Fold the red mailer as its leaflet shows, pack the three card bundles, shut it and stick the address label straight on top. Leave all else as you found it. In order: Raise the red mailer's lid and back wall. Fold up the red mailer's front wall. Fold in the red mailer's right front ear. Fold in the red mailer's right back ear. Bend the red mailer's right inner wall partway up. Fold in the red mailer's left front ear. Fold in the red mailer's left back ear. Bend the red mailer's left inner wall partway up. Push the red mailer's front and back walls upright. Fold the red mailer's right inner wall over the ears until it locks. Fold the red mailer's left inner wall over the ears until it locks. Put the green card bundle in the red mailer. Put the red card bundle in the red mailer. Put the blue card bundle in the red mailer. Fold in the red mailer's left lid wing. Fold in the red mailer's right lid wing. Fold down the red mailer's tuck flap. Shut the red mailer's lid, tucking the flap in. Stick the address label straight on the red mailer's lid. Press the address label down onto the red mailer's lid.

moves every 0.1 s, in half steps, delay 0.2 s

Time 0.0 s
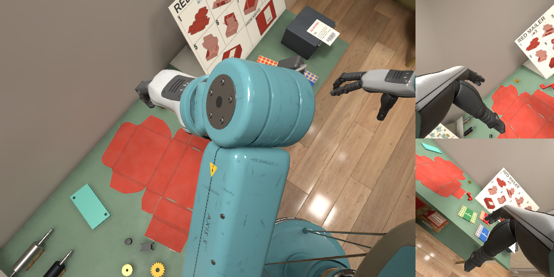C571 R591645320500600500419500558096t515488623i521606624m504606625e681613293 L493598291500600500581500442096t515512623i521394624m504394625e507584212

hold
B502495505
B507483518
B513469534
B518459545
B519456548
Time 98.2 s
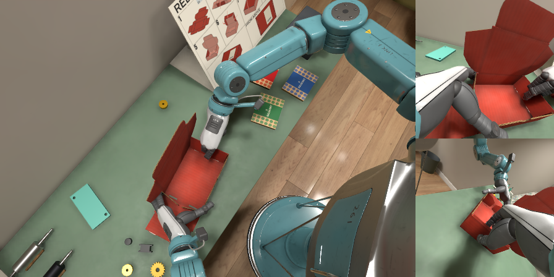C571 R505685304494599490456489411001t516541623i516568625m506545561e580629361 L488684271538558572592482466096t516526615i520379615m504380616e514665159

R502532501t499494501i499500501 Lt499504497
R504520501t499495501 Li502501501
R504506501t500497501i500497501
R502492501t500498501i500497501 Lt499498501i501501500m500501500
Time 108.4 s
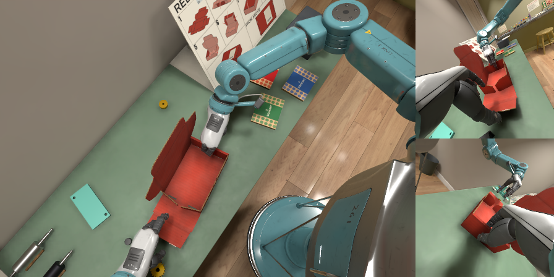C571 R505686304493599488456486411000t515543623i516559625m507546563e581630361 L476673246522594527486530406048t515497624i516411626m506456574e502648156

L499550504517512507500t500496500e514524502
L500536500511504499500m500500501
L501514503
L507502517
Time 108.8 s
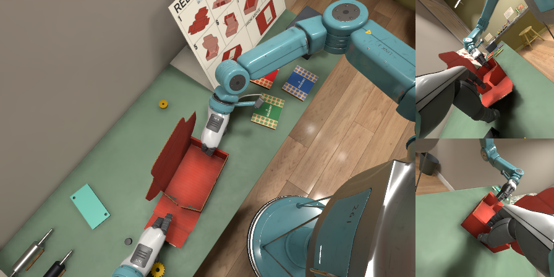C571 R505686304493599488456486411000t515543623i516559625m507546562e581630361 L475682248513593534466537413041t516492625i515415626m507457574e504652159

L514498530500500500500
L517482539504500499500
L519466540507500498500
L521464540508498501500
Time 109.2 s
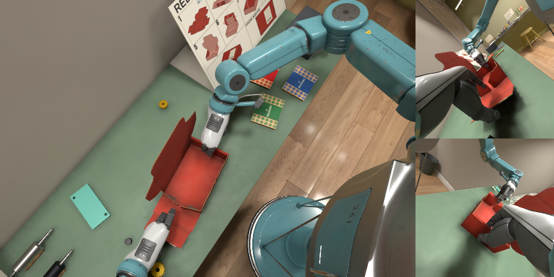C571 R505686304493599488456486411000t515543623i516559625m507546562e581630361 L477682252514593535466538414041t515492625i515415626m506456574e504654161

L520470542507498504500t500499500
L522474543505496506500
L522474543501496509500t500497500
L523478545499496510500
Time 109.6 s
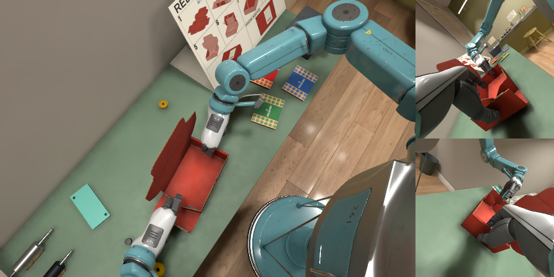C571 R505686304493599488456486411000t515543623i516559625m507546562e581630361 L482675261511591540467541415043t515494625i515415626m506456574e503654164

L525482548494496511500
L522490549492496512500t500496500
L520494544492498512500t500496500e484486531
L509478519493500508500t500498500
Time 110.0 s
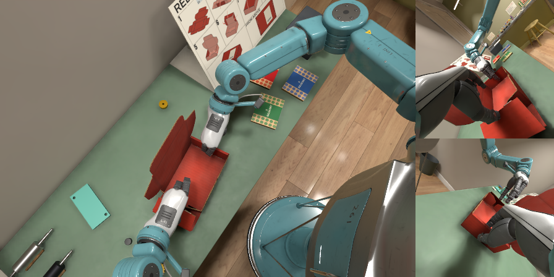C571 R506686304493599487456486411000t515543623i516559625m507546562e581630361 L487670270503593538466536413042t515493624i515415626m506456574e501653168

L495458488491502503500t500501500
L478456457488506498500
L468466444489508494500
L475482461493506496500
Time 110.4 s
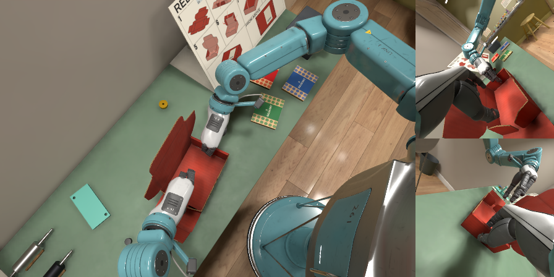C571 R506686304493599488456486411000t515543623i516559625m507546562e581630361 L488664272499595531464529411040t515491624i515415626m506456574e497648172

L490494484497502497500
L498500499
hold
R498500499500500500500
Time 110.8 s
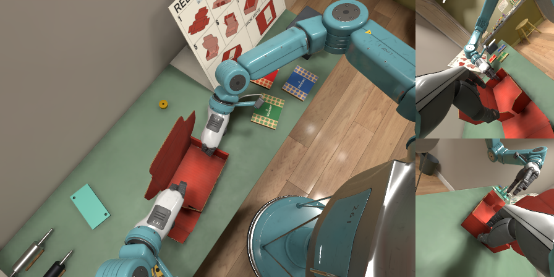C571 R506686304493599488456486411000t515543623i516559625m507546562e581630361 L484661265502596527462526411041t515492624i516415626m506456574e496644169

hold
hold
R502502501
hold
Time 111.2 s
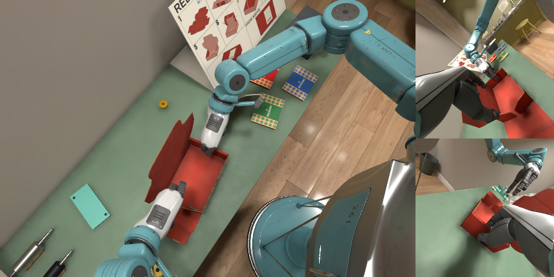C571 R505686304493599488456486411000t515544623i516560625m507545563e581630361 L484661265502596527462526411041t515492624i515415626m506456574e496644170

Rt501508497i501492497 L497504495
Rt500502499i500498499 L491512482499500497500
Rt500499500i500501500 L482522465498498493500
Rt500498500i500501500 L475534448499496491500
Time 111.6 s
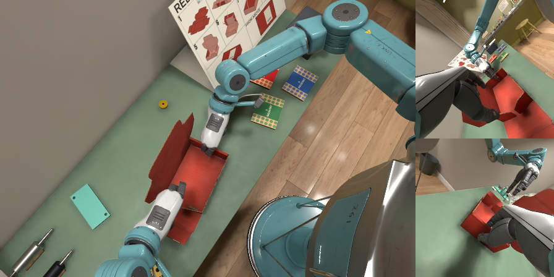C571 R505686304493599487456486411000t515544623i516560625m507545563e581630361 L483661264502596527462526411041t515492624i516415626m506456574e496644169

Rt500498500i500501500 L472536443499496491500
Ri500501500 L474532450499498491500
Rt500499500 L481522467
L490510484499500497500
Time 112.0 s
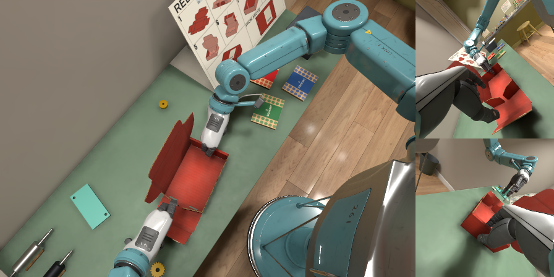C571 R505686304493599488456486411000t515541623i515562625m507545563e581630361 L478668253508596526466527410041t515492624i516415626m506456574e499646163

Ri500499500 L497504495
Ri500498500
Ri500497500
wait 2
Ri500497499 L502500501
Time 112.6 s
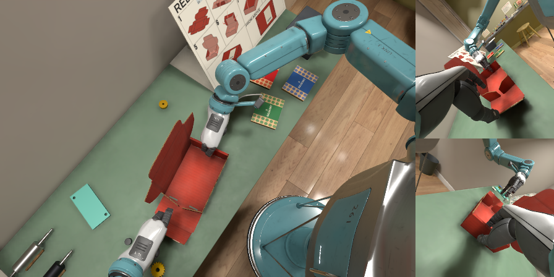C571 R505686304493599488456486411000t515541623i515562626m507545563e581630361 L477670250510596526466528410041t515492624i516415626m506456574e500646160

hold
hold
Lt500499500i502500500m500504499
Lt501493500i505507500m500502504
Ri500497500 Lm499498507
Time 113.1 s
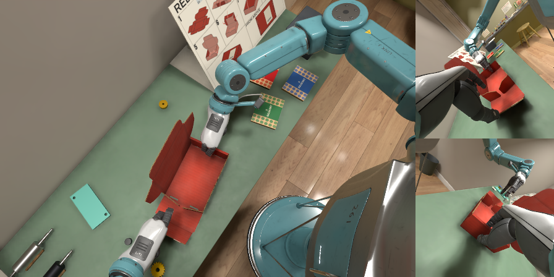C571 R505686304493599487456486411000t515541623i516560625m507545562e581630361 L477670250510596526466527410041t515492624i516415626m506456574e500646160

Lm499498508
Li501502500m499497508
Li501501500m500496508
Rt501500500i501498499 Lm500496508
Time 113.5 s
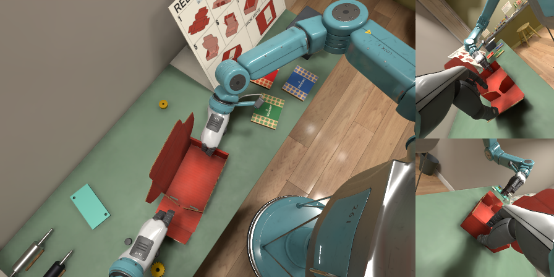C571 R505686304493599487456486411000t515540623i516560626m507545562e581630361 L477670250510596526466527410031t516485624i520421626m505457580e500646160

Lm500495508
Lm500495507
Rt500501500i500498499m500500501 Lm500494507
R500502500 Lm500494507
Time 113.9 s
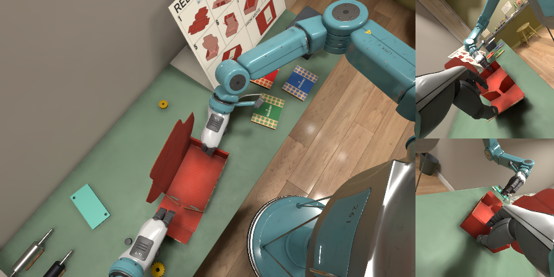C571 R505686304493599488456486411000t515540624i516559625m507545562e581630361 L477670250510596526466527410032t516484624i521422626m505453589e500646160

Lm499493507
Rt500501499 Lm500493507
L500504500m500492506
L501508498500502500500m500494505
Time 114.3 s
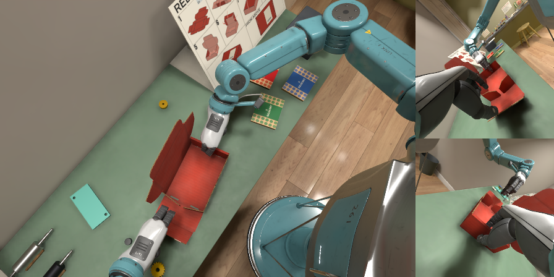C571 R505686304493599488456486411000t515540624i516559625m507545563e581630361 L477670250510596526466527410036t516484624i521422626m505445599e500646160

L503510499m500496505
Rt500502500m500501500 L503510499500502500500m500498504
L501510498500504500500m500498504
Ri499499500 L501512498m500498504
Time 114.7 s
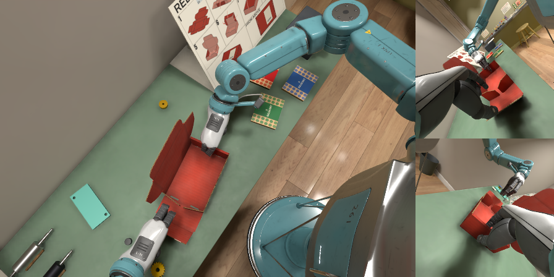C571 R505686304493599487456486411000t515540623i516559625m507545563e581630361 L477671250510596526465528410040t516484624i521422626m505437606e500647160

L501510498500502500500m500498504
L501510498500502500500m500498504
Rm500499500 L501510498500502500500m500498503
L503512499500502500500m500497503
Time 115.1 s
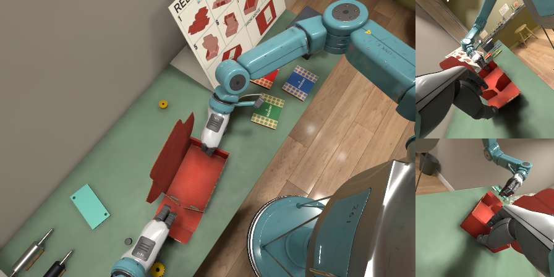C571 R505686304493599487456486411000t515540624i516560625m507546563e581630361 L477673250510596526464528411041t516484624i521422626m505435612e500648160

Ri500498499 L501510498500504500500m500497503
L501510498m500497503
Rt500502499 L501510498500502500500m500498503
L503510499500502500500m500498503
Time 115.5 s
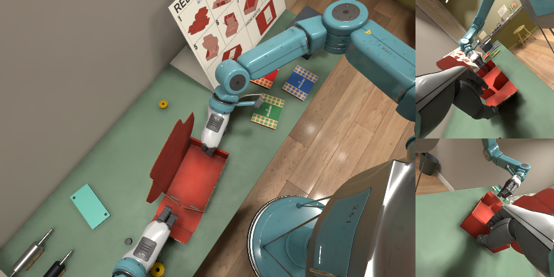C571 R505686304493599488456486411000t515540624i516559625m507545563e581630361 L478675249511596525462528412042t516484624i521422626m505432616e501648161

L500510500500504500500m500498503
L500510500m499497503
Ri500499500 Lm499497503
L501502498m500497503
